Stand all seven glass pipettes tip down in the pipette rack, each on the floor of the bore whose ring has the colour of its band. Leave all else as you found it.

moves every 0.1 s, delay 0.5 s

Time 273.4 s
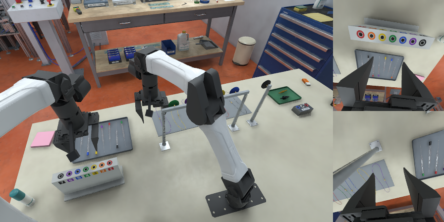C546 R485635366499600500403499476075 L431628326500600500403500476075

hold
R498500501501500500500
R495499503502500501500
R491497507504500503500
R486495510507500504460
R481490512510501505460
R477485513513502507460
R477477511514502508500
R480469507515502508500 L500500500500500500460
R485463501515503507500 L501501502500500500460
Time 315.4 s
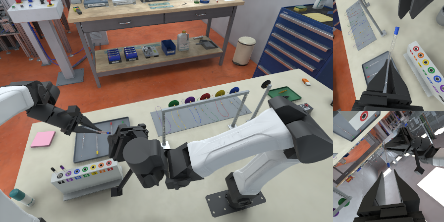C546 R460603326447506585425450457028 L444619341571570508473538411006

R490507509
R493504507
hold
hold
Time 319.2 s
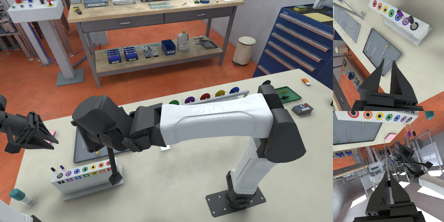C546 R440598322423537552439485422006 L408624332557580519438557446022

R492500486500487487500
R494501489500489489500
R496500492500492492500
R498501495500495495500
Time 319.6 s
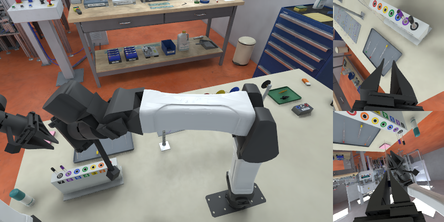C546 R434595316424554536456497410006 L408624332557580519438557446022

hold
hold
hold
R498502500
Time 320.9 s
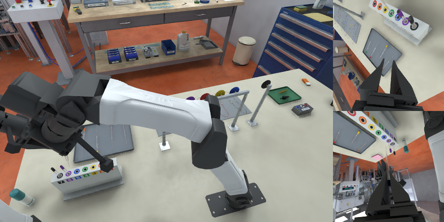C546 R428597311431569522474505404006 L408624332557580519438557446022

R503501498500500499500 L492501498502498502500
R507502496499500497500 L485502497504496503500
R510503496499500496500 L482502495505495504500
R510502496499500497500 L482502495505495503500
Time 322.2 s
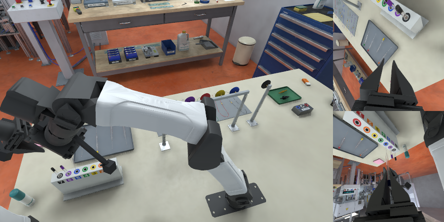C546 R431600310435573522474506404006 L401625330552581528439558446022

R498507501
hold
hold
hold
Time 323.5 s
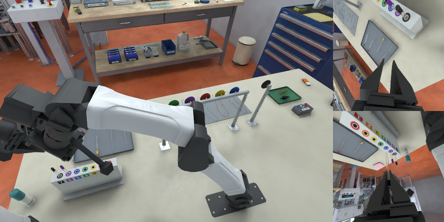C546 R428607311441578520474505403006 L401625330552581528439558446022

R494526501
R497523502500500499500
R498518501
R499511501
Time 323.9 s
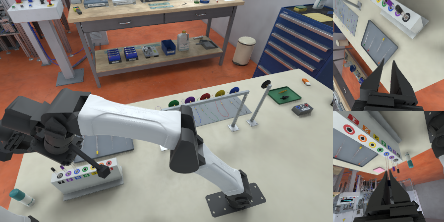C546 R425615312443580519474505403007 L401625330552581528439558446022

R499505501
hold
hold
R498501501500500500510
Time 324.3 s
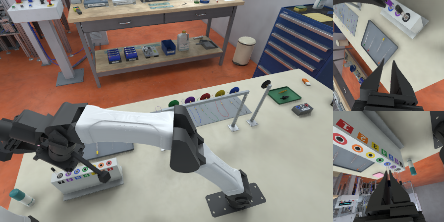C546 R423624312445581519475505403006 L401625330552581528439558446022

hold
hold
hold
R500499501
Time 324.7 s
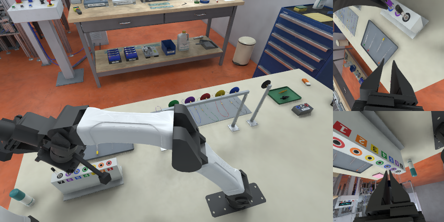C546 R423626312445581519475505403006 L401625330552581528439558446022

R500496500 L501501503499501502500
R502491499 L504503508498502503500
R505481500 L509506516495505505500
R509473502499500500506 L514509523493507507500
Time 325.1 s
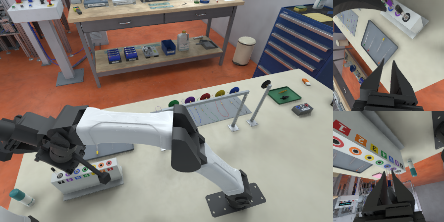C546 R423626312445581519475505403016 L401625330552581528439558446022

R512468507496500501500 L521513531491508511500
R516466515493501502500 L527516536491509513500
R523469526489501504500 L533517538491509514500
R531473533485501506500 L537518536493509515500
R540481534483501507500 L540519533495508515500
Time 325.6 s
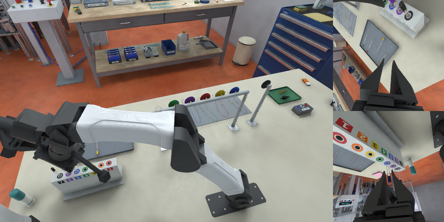C546 R424621312444581519475505403016 L403627334550584522434553446022

R547487532482501508500 L544520531497508515500
R554493527482501510500 L547521528498507514500
R557497519483501511500 L549521524500506514500
R557500511486500511500 L550521520501506513500
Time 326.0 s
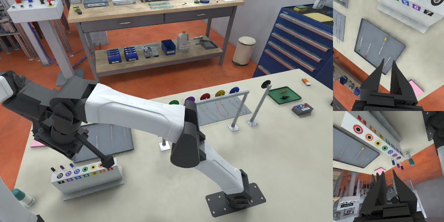C546 R431608319441580511474494404022 L414632347537593507421535450022

R552503505489500509500 L550520516502506513500
R541504501492500508500 L547518513503505511500
R528503499494500506500 L541515509503504509500
R514501498 L530511506503503507500
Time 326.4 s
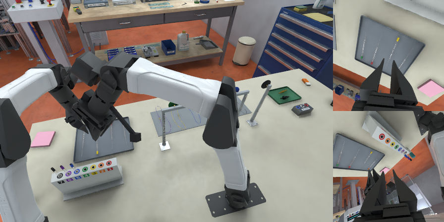C546 R448603331431572495475469408022 L430640358519598500411518457022

R506500499 L521508503
L511504501501501502500
R501500499500499500500 L505502501
hold
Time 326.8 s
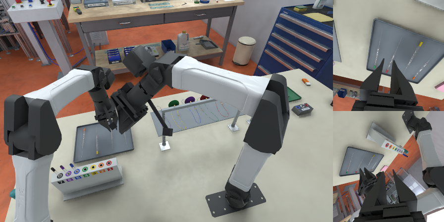C546 R465605333423562486478454414022 L448647364504600503407505464022

R500500499
L499501500500500501492
L498503502
R500500500 L496505504
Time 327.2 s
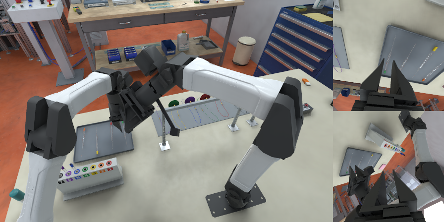C546 R468605332422561485479452415022 L455649365499600505406501467022

L494509507499501500500
L492514509
L492517509500501500500
L494517508500501500500
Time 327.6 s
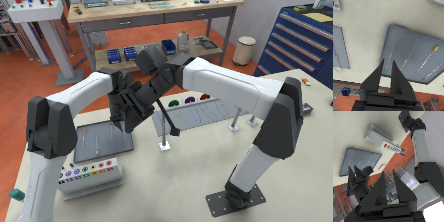C546 R468605332422561485480452414022 L455650365499600505406501467022

L497516505
L499515501
L500511500
L500508500
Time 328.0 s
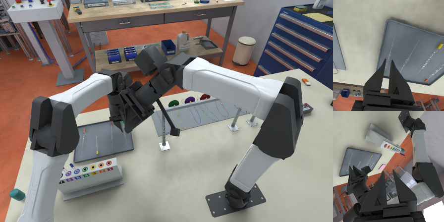C546 R468605332422561485480452414022 L453654368499600505405500468014

L500504501
L500503501500500500493
hold
hold
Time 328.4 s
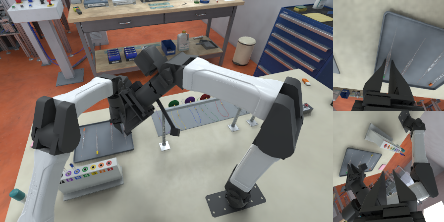C546 R468605332422561485480452414022 L452659369499600504405500468014

hold
hold
hold
hold
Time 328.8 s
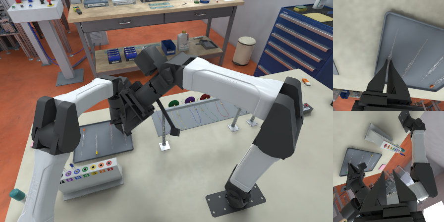C546 R468605332422561485480452414022 L452660369499600504405500468006

hold
hold
hold
hold
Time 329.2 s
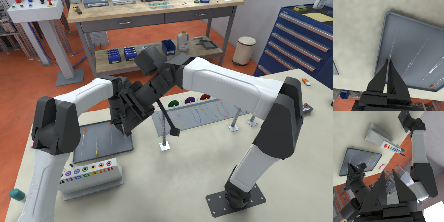C546 R468605332422561485480452414022 L452660369499600504405500468006

L499498501
L499492500501501500500
L499481499502502500500
L498470499504504500500
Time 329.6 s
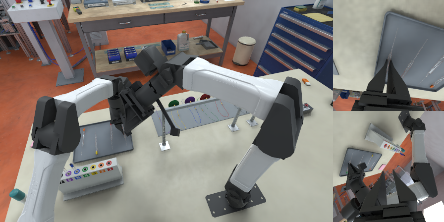C546 R468605332422561485480452414022 L452660369499600504405500468006

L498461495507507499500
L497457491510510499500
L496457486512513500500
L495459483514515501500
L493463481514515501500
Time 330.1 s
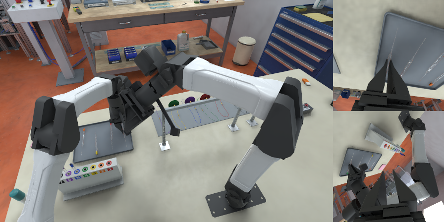C546 R468605332422561485480452414022 L452655369499600506405501470006

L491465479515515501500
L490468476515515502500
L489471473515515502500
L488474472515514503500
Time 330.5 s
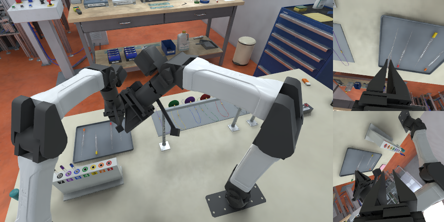C546 R468605332422561485480452414022 L451640365502598519402505483006

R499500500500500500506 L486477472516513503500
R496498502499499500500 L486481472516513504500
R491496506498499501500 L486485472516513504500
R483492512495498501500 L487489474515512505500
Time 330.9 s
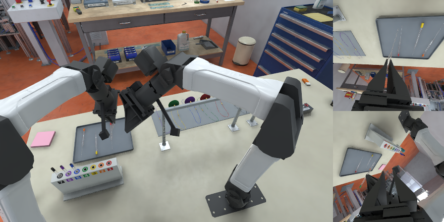C546 R468605332422561485480452414022 L448627357506593537400505504006

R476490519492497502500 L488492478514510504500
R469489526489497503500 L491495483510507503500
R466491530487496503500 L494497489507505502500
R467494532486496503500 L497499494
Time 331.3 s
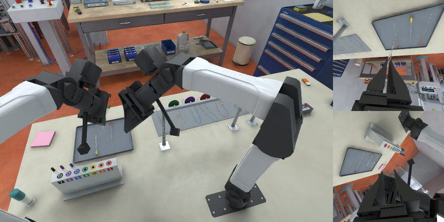C546 R467604333422561484480452415028 L443619347511584554402499522006

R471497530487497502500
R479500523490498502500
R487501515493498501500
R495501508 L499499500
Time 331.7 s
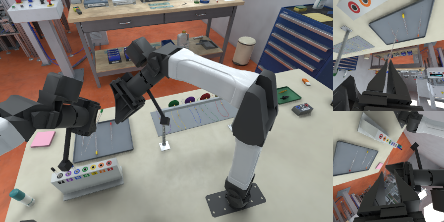C546 R457600341421556475485443420028 L439616339515575565406490533006

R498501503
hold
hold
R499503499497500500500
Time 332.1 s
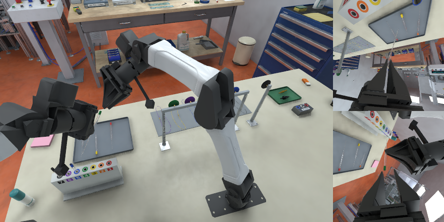C546 R447599351420548465490431428028 L439616338515574566407489534006

R497506498495500501500
R494510495493499502500
R492512493493499503500
R490511491495499502500
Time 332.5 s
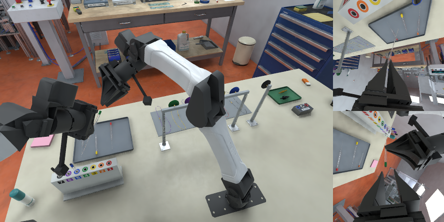C546 R446599352420547463491430429028 L439616338515573566407489534006

R488509489497499501500
R488507487498499501500
R490505488
R492504490
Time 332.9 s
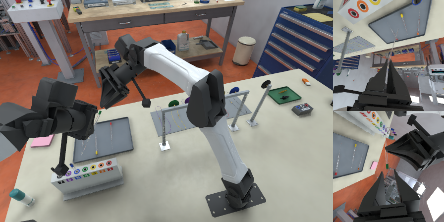C546 R444602351419544460493425434028 L439616338515573566407489534006

R495503494500500501479
R497502497
hold
hold
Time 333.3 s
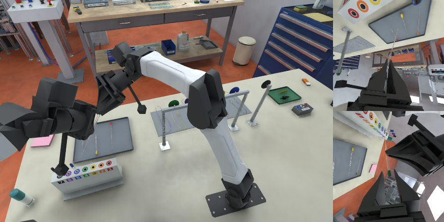C546 R440606347419541457494423437028 L439616338515573566407489534006

hold
hold
L499500501501500501512
hold
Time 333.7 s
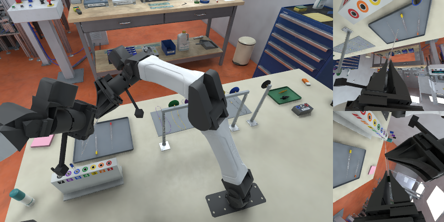C546 R438607345419540457495422437006 L439616338515574566407489534006

hold
L500499500500500500500
L499498498500500500504
L498494495
L496492492499499500500
L492490490497498500500
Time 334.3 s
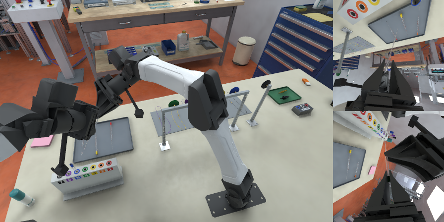C546 R438607345419540457495422437006 L438616338515573566407489534018

R500498499501501500500 L486494492494497499500
R500497498503501499500 L479500496490494497500
R500495496506501498500 L474507502487492496500
R500492493510501497500 L471513506485491494500
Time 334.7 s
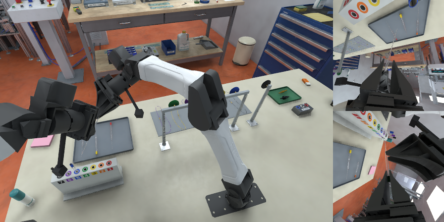C546 R438607345419540457495422437006 L438614337515573566406489533022

R500488489514502496500 L468516508484490493500
R499486486517503496500 L468516508485489491500
R499485485518503496500 L467515507486489490500
R499485484519503495500 L467515505487489489500
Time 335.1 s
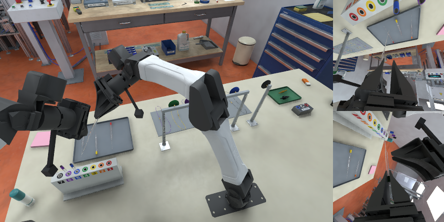C546 R438606344419542459494425435006 L431614335513580558404495528022

R499487482519503495500 L469514503488489488500
R499487481519503495500 L471513502490490488500
R499489480519503495500 L477510501493492490500
R498489479519503495500 L484507500495494493500
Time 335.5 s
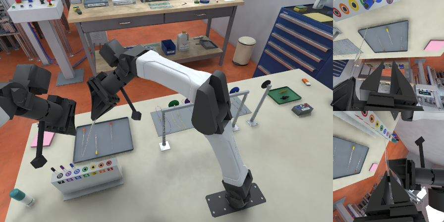C546 R438602340421554471488440421006 L419620338514589544401509514022

R498491478518503496500 L491504500497496496500
R497490476518503496500
R498492474517503496500
R499493472516502496500 L500500500
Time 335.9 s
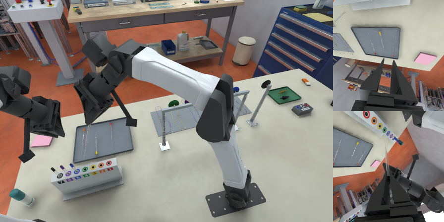C546 R438597332424564488481461410006 L408624340522591534403524498022

R500497473514502497500
R501497476512502498500
R501499481509502498500
R500499486506501499500
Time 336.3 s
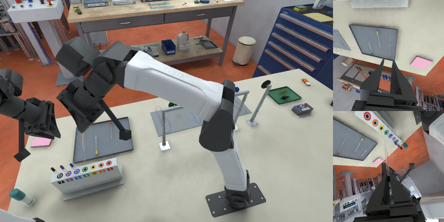C546 R437594324429570507476484404006 L405625340524592533404527494022

R500499491504501499500
hold
hold
hold
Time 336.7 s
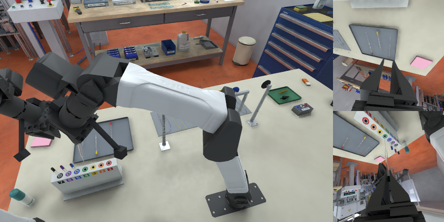C546 R437593314432571520473501404006 L405625340524592532404527494022

R498501501
R496503502500500499500
R494505503500500498500
R492507504500501497500
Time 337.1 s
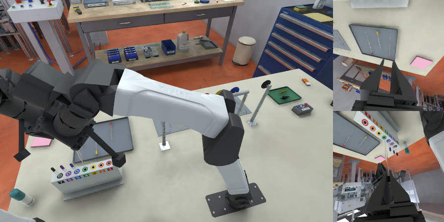C546 R437593312433570522473504404006 L405625340524592532404527494022

R493507504500501497500
R495505503
hold
hold
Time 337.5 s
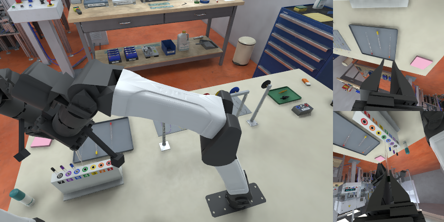C546 R436594313433571522473505404006 L405625340524592532404527494022

R499501501
hold
R499501500501500499500
R498503499
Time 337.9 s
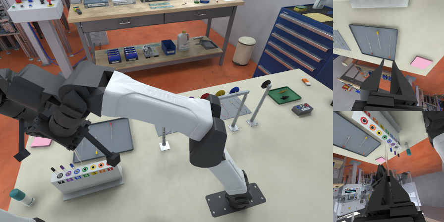C546 R434596314435573523472505404006 L405625340524592533404527494022

R498504499500500499500
R497507499499499498500
R497508500499500497500
R497508500
R497506500500500499500
R498505500
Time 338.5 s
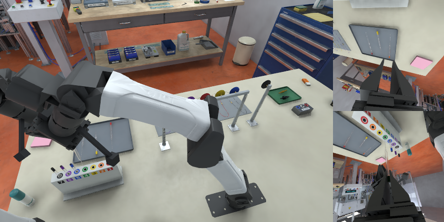C546 R433596314436573523472506404006 L405625340524592533404527494022

hold
hold
hold
R498505500500500499500
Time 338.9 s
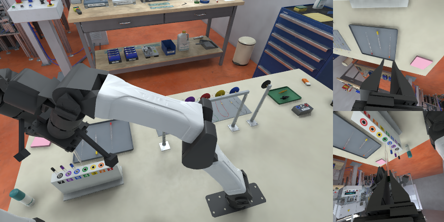C546 R432599313438575522473506404006 L405625340524592533404527494022

R497510501499500498500
R496516501499500497500
R495521501499499496500
R495526502499499496500
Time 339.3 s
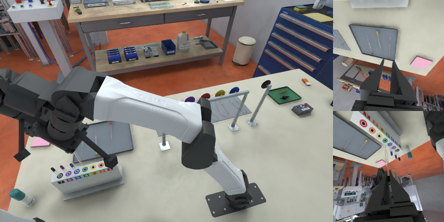C546 R432600314438575522473506404006 L405625340524592533404527494022

R496529501499500497500
R497532500499500498500
R499533500
R500528500
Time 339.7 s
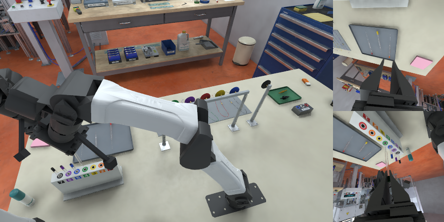C546 R431605314441578521473506404006 L405625340524592533404527494022

R500522500
R499514501
R499509500
hold
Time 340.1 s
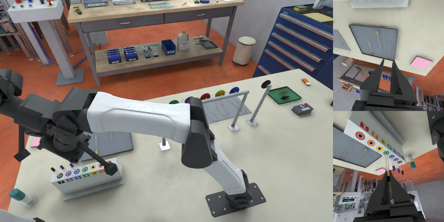C546 R429617314443580520473506404007 L405625340524592533404527494022

hold
R500501501500500500510
hold
R500499500
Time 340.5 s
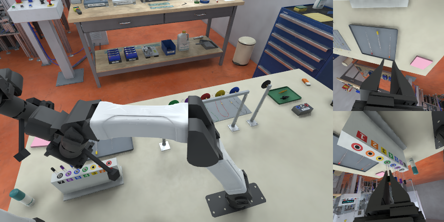C546 R429623314443580520473505404007 L405625340524592533404527494022

R500495500
R501491500
R503484499
R506478499501501501506
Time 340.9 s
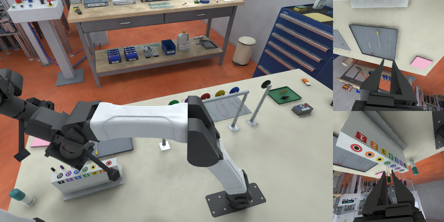C546 R429623314443580520473505404017 L405625340524592533404527494022

R506476500501504504500
R505479501502507506500 L501500500
R503484502503509509500 L502502502498500500500
R503489504503511512500 L504504505496499500500
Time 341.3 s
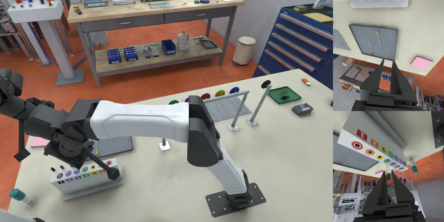C546 R430620314443580520474505404017 L405625340524592533404527494022

R504493505503513514500 L508510510493497501500
R505495505502513515500 L513515515490495502500
R507496505502513516500 L518522519487494504500
R510497505502513516500 L523527522485493505500
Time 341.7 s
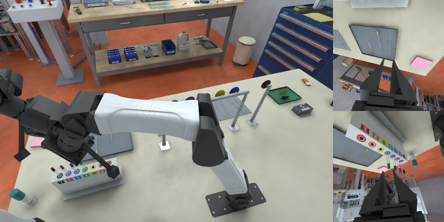C546 R431613314439575527466506406023 L406626340524592532404527494022

R513498505501513516500 L527531522484492507500
R515499506500513516500 L529533521484492509500
R518500506500513517500 L528533518486493509500
R520501506499512516500 L524530515489494508500
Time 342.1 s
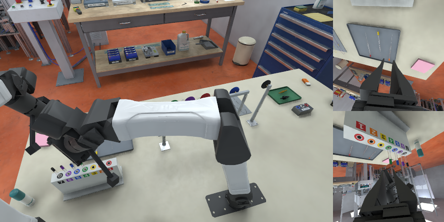C546 R433611316432562539451501413023 L410631345520595522404523486022

R521502506499511515500 L518523511493495506500
R518502506499509513500 L512515507496497505500
R514501504499507510500 L507508503
R509500502499504507500
